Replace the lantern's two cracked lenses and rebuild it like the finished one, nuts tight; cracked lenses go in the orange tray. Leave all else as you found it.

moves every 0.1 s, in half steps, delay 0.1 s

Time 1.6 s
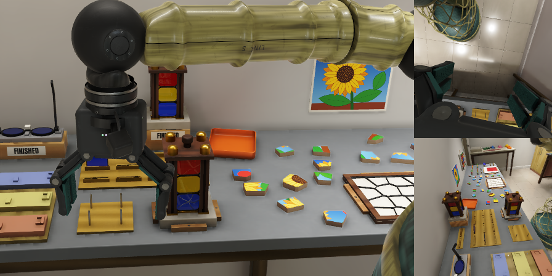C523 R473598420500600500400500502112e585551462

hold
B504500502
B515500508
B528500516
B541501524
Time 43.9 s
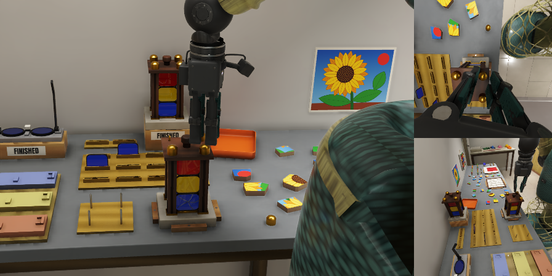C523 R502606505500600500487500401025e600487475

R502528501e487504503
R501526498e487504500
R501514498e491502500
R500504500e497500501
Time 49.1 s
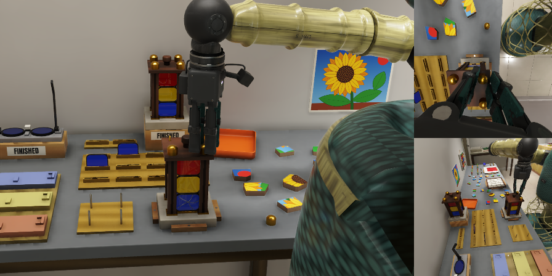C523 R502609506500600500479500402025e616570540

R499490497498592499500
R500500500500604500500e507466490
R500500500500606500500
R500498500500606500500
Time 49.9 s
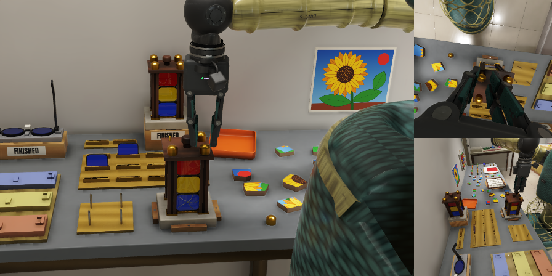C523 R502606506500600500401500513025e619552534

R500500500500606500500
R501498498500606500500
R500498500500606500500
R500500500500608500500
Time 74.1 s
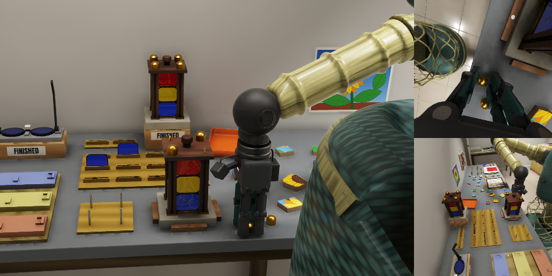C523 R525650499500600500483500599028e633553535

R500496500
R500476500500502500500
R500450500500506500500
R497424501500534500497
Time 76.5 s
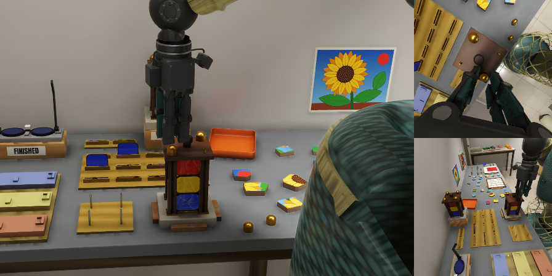C523 R487606504500600499539499408025e595498489

hold
R504512497
R503524495
R501528494
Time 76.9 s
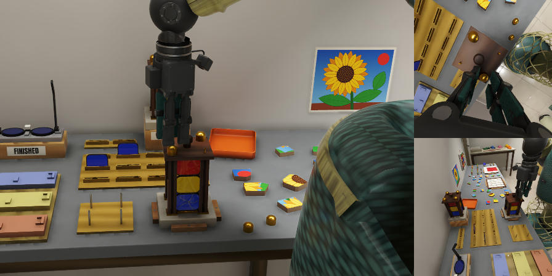C523 R487607504500600500539500408025e595498489

R499522497
R500512500
R500504500
hold
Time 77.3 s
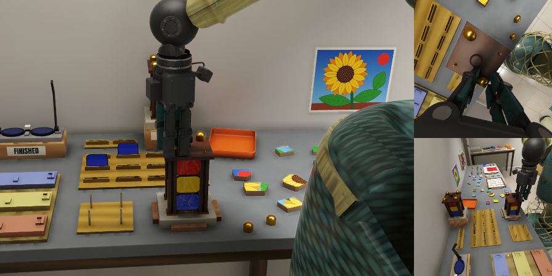C523 R487612503500600500540500408025e593499490

R498500499500500500483
R500500500
hold
hold
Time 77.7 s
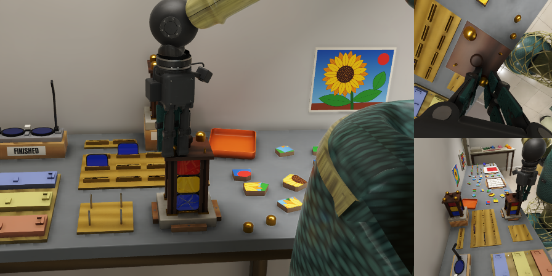C523 R487612503500600500540500408017e593499490

R501500498500476500500
R501500498500432500500
R500500500500400500500
R500500500500392500500
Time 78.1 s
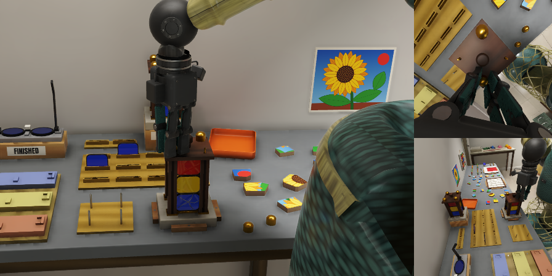C523 R487612503500600500567500426017e595502494

R500500500500392500500
R501500498497390501500
R501500498497390501500
R499500497498390499500
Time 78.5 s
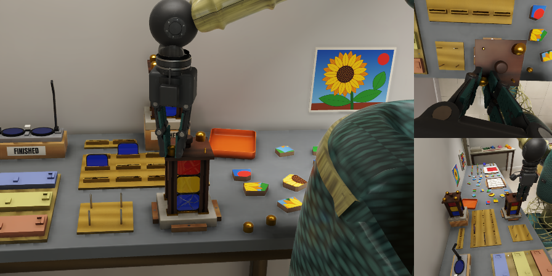C523 R487612503500600500600500499017e600514509

R499500497500390500500
R499500497499390502500
R499500497497390501500
R499500497497392501500
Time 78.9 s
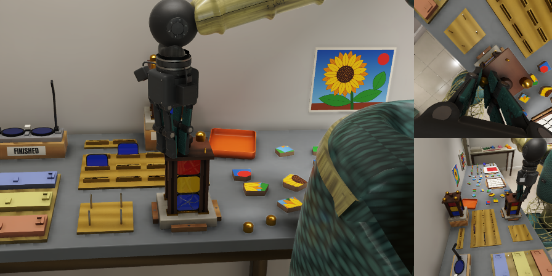C523 R487612504500600501569499573017e603527519

R499500497497392501500
R499500497497390501500
R499500497499390502500
R499500497500390500500
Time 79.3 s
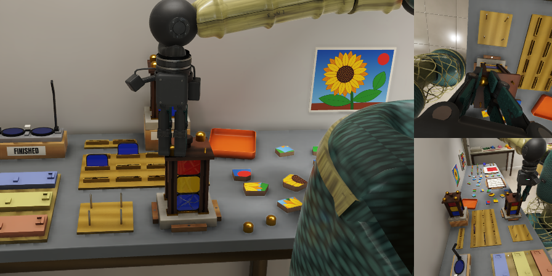C523 R487612504500600500494500600017e604539527

R499500497500392500500
R499500497498394499500
R499500497498396499500
R499500497497396501500
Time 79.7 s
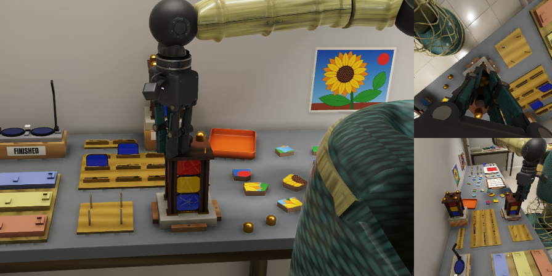C523 R487612504500600501424500565017e604549532

R499500497497396501500
R499500497500396500500
R499500497500396500500
R499500497500396500500
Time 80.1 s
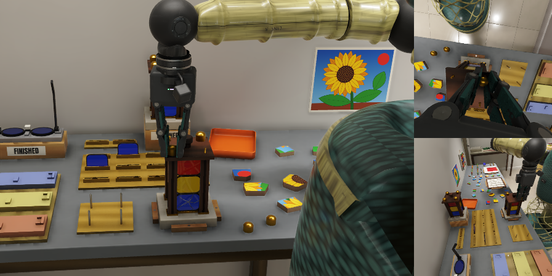C523 R488612504500600500400500492017e603558535

R499500497500396500500e494546513
R498500499500396500500
R498500499497396501500
R498500499497396501500
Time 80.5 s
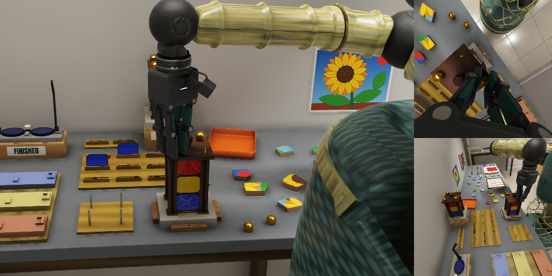C523 R488612504500600500435500424017e602567537

R500500500500400500500
R501500498500434500500
R501500498500476500510
R500500500500496500508
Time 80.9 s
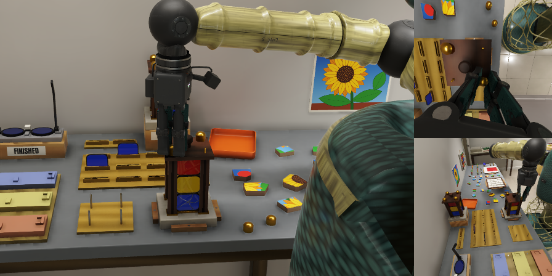C523 R488612504500600500487500401017e601572538

hold
R498500499
hold
hold
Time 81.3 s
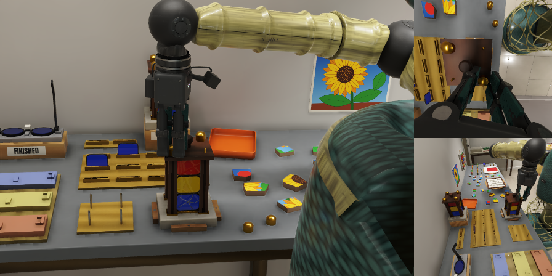C523 R487612504500600500488500401025e601572538

hold
R499480497500516500500
R497462496500536500500
R497468496500566500500
R500490500500590500500e505472494
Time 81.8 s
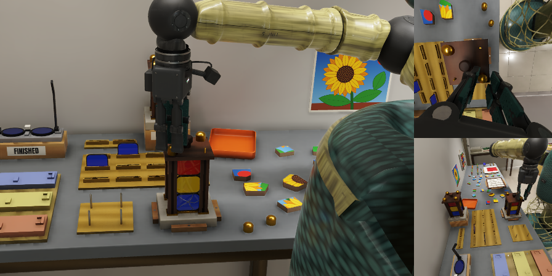C523 R487608504500600500475500403025e601569538

R502500501500600500500
R500502500500602500500
R500500500500604500500
R500500500500604500500
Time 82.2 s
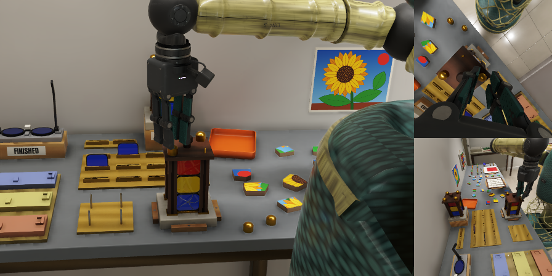C523 R487607504500600500417500444025e602561536

R500498500500604500500
R501498498500602500500e505468489
R500498500500604500500
R500502500500604500500
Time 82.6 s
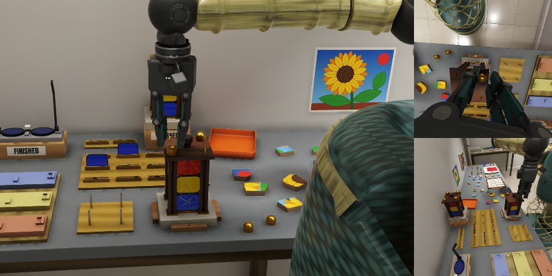C523 R487606503500600500402500518025e603553533

R500498500500602500500
R500498500500602500500
R500500500500604500500
R500500500500604500500
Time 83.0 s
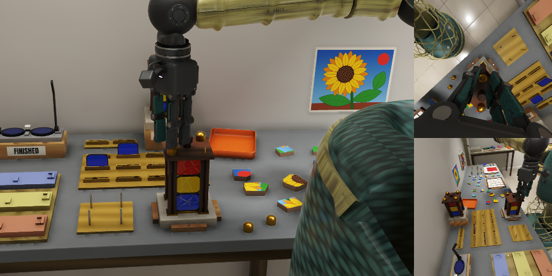C523 R487606504500600500443500582025e604543529

R500498500500604500500
R500498500500602500500
R500500500500602500500
R500500500500604500500
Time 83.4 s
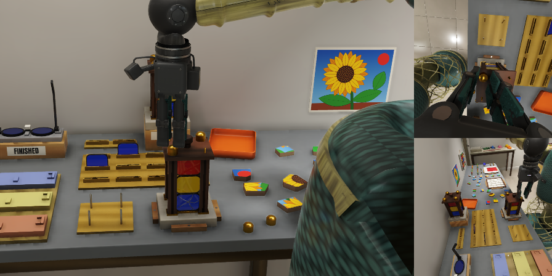C523 R487606504500600500517500599025e604532523

R500498500500604500500
R502498501500604500500
R502500501500602500500
R500500500500602500500
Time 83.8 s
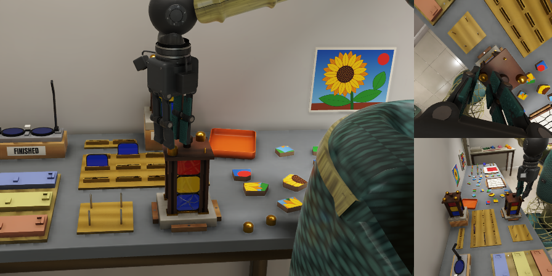C523 R487607504500600500582500558025e603521515

R500498500501602498500
R500498500501604498500
R500498500502604501500
R500500500502602501500
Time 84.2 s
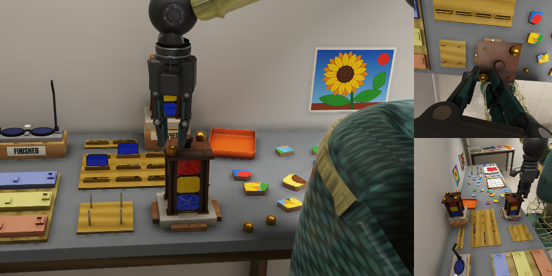C523 R487607504500600500599500483025e600509503

R500498500500602500500
R500500500500600500500
R500514500500578500500
R500528500500548500500
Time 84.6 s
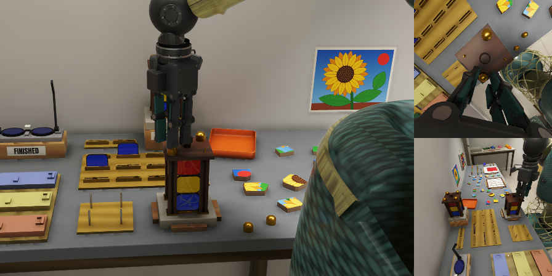C523 R487607503500600500560500420025e595498489

R501526503500522500500
R501514503
R501504498
R499502497500500500500
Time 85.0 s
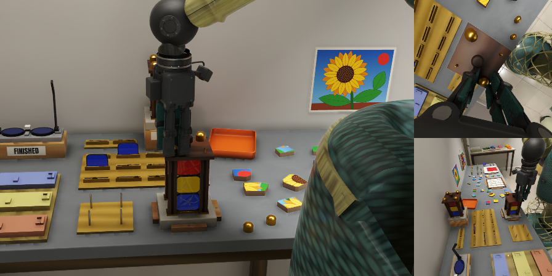C523 R487611504500600500540500408025e591497486

hold
R500500500
hold
R501498498
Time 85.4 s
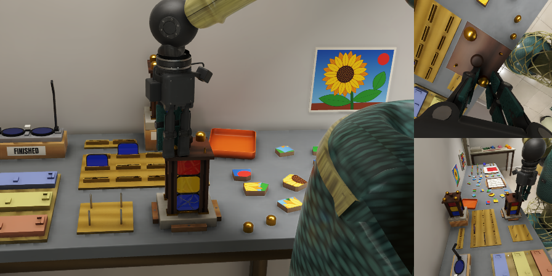C523 R487612503500600500539500408025e591497486

R499498497500500500483
hold
hold
R500500500
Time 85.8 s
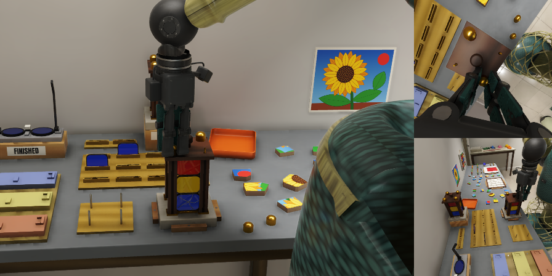C523 R487612503500600500539500408017e591497486

R500500500500492500500
R500500500500454500500
R500500500500414500500
R500500500500394500500
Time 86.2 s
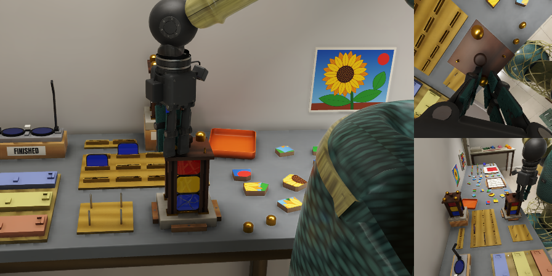C523 R487612503500600500560500420017e592498489

R500500500497390501500
R498500499497392501500
R499502497497392501500
R499502497499390502500
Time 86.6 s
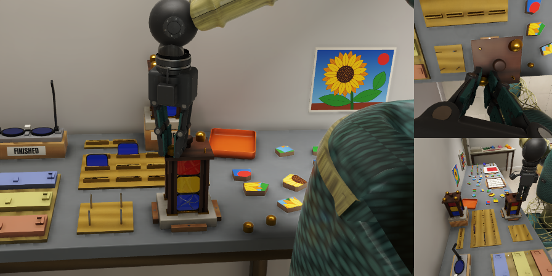C523 R487611503500600500599500489017e599510504

R499502497499390502500
R499502497497392501500
R499502497497392501500
R499502497497390501500
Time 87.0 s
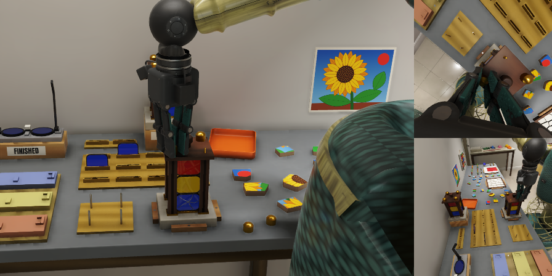C523 R487611504500600501576500565017e602523516

R499502497499390502500
R499502497499392502500
R499502497498392499500
R499502497498390499500
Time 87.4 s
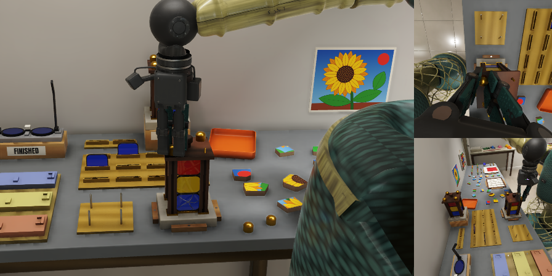C523 R487611504500600501504499600017e604535525

R499502497497390501500
R499502497497392501500
R499502497500392500500
R499502497500392500500
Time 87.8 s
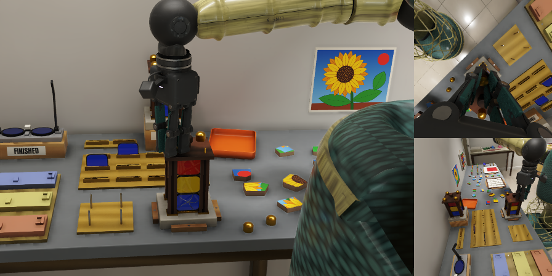C523 R487611504500600500430500571017e604547531

R499502497498394499500
R499502497497396501500
R499502497499396502500
R499502497500396500500
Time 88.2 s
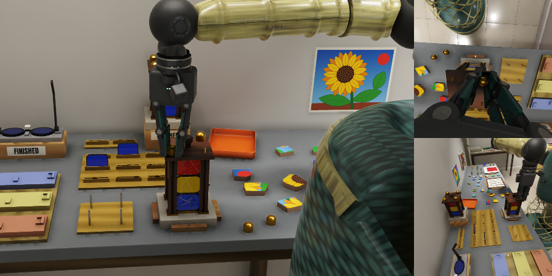C523 R488611504500600500400500500017e603556534

R499502497500398500500
R499500497500396500500
R499500497500394500500
R498500499500396500500e491540509
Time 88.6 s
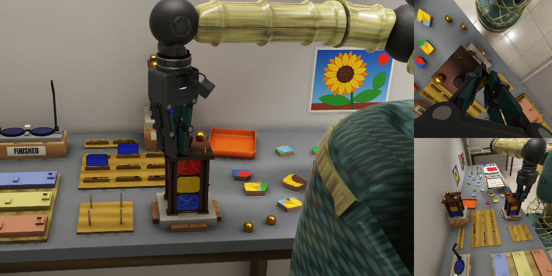C523 R488611504500600500429500430017e603563537

R498500499500396500500
R498500499500420500500
R499502497500462500500
R499500497500490500510
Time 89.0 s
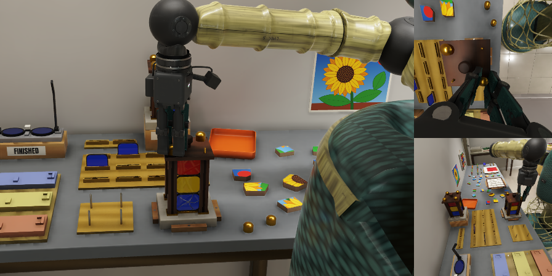C523 R488611504500600501486501401017e601570538

R498500499498498499508
hold
R500500500500502500500
hold
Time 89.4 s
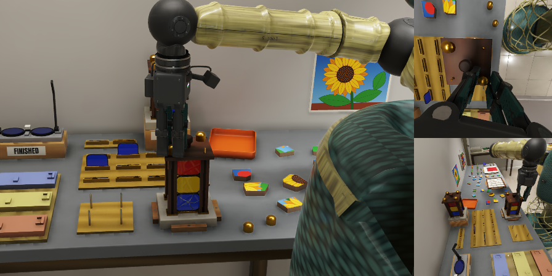C523 R487612504500600500488500401025e601571538

hold
hold
R499480497500516500500
R498464495500536500500
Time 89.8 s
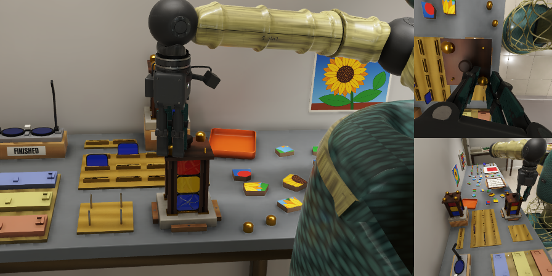C523 R487611504500600500486500401025e601571538

R497472496500564500500
R498492499500590500500
R502500501500602500500e508470493
R502498501500604500500
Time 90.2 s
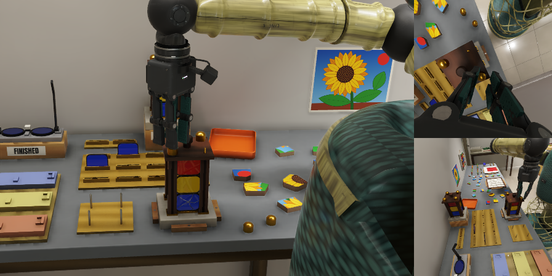C523 R487607503500600500437500422025e601563536

R500498500500604500500
R500500500500602500500
R498500499500602500500
R500498500500604500500
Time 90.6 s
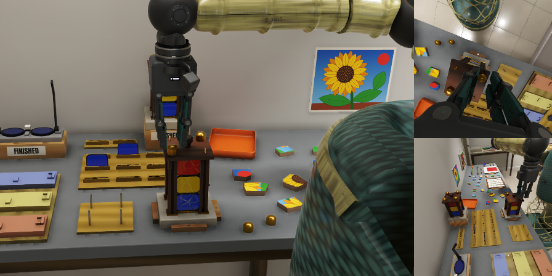C523 R487607503500600500401500490025e603555534

R500500500500602500500
R500500500500604500500
R500500500500604500500e504460482
R500498500500604500500
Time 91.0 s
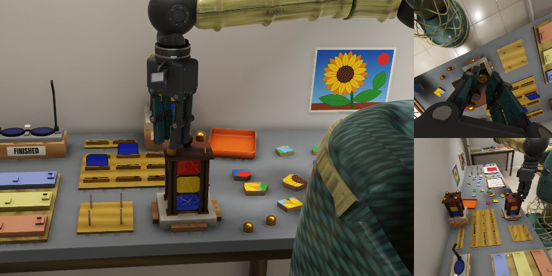C523 R487607503500600500422500563025e604545530

R501498498500602500500
R500498500500604500500
R500500500500602500500
R502500501500604500500
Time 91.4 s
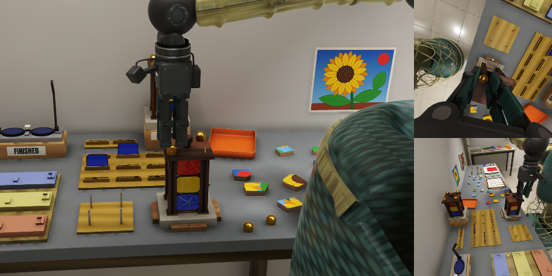C523 R487606503500600500489500599025e604535525

R500500500500604500500
R500498500500604500500
R500498500500602500500
R502498501500604500500
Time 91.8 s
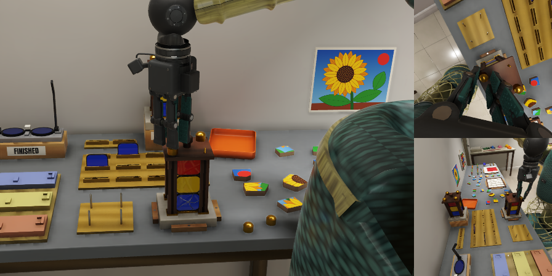C523 R487607503500600500562500579025e603524517

R502498501500604500500
R500500500500604500500
R500500500501604498500
R500498500501602498500
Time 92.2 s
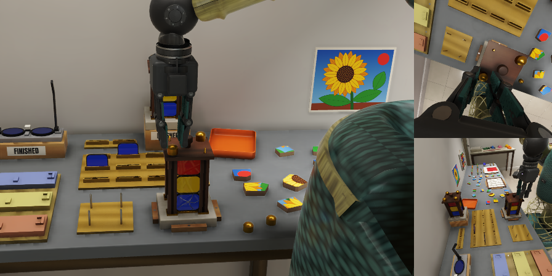C523 R487607503500600500599500512025e601512507

R500498500502602501500
R500500500502604501500
R500498500500602500500
R499500502500598500500
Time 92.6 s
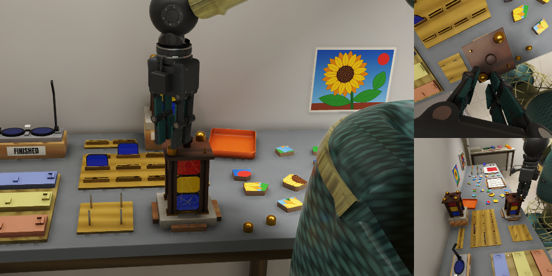C523 R487607503500600500579500439025e597501494

R501514503500576500500e480486472
R500528500500550500500e487506503
R502528501500524500500
R500516500
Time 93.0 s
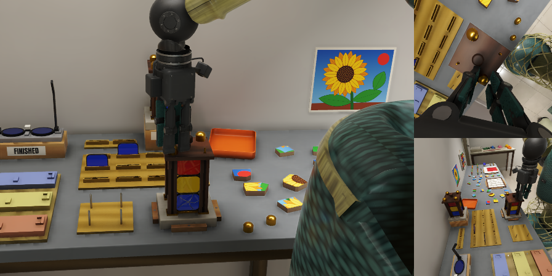C523 R487611504500600500540500408025e592497486

hold
hold
hold
R501500498500500500483
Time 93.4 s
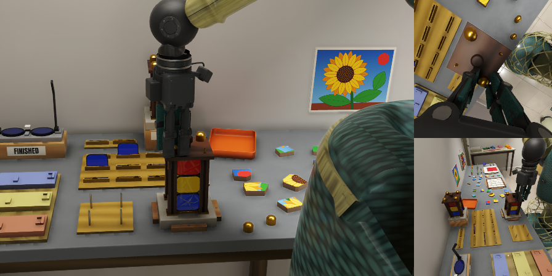C523 R487612504500600500540500408025e591497487

hold
hold
hold
R500500500500476500500
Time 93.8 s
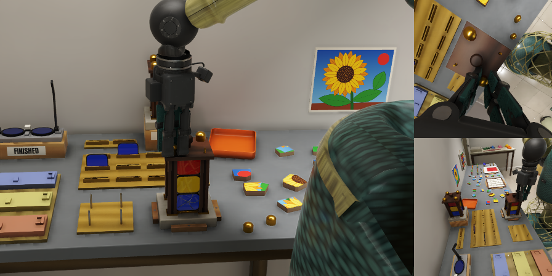C523 R487612503500600500540500408017e591497487

R500500500500432500500
R500500500500400500500
R500500500498392499500
R500500500498392499500
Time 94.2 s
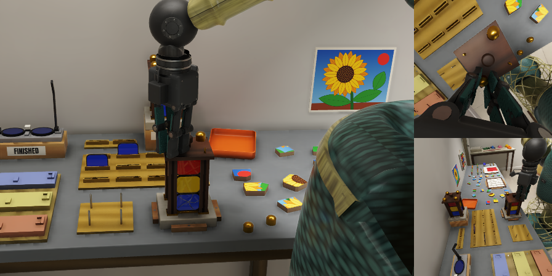C523 R487612503500600501581500442017e595503495

R500500500497392501500
R498500499497390501500
R498500499499390502500
R498500499499392502500
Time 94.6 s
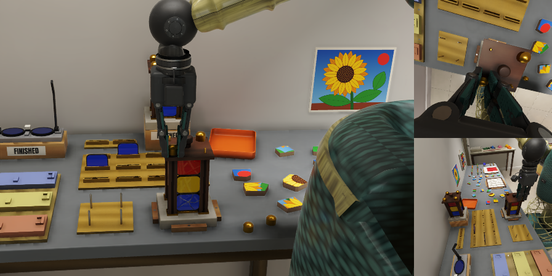C523 R487612504500600500598500520017e600516510

R498500499499392502500
R498500499497390501500
R498500499498390499500
R499500497499392502500
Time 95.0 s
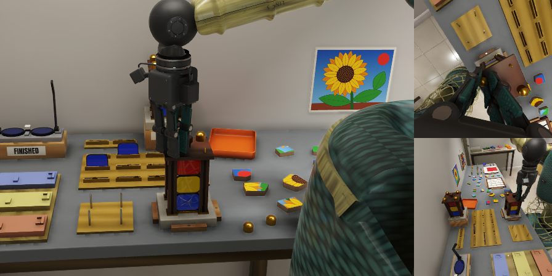C523 R487612504500600500552500585017e603529520

R501500498499392502500
R501500498497390501500
R498500499498390499500
R498500499500390500500
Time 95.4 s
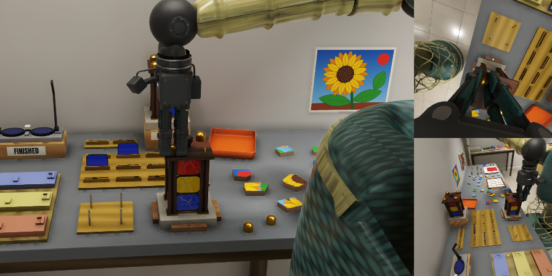C523 R487612504500600500473500596017e604540528

R498500499500392500500
R500500500500392500500
R500500500497396501500
R500500500497396501500
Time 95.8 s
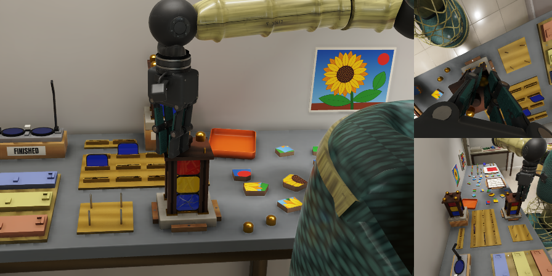C523 R487612504500600500412500547017e604551532

R500500500500396500500
R500500500500396500500
R500500500500396500500
R500500500500396500500
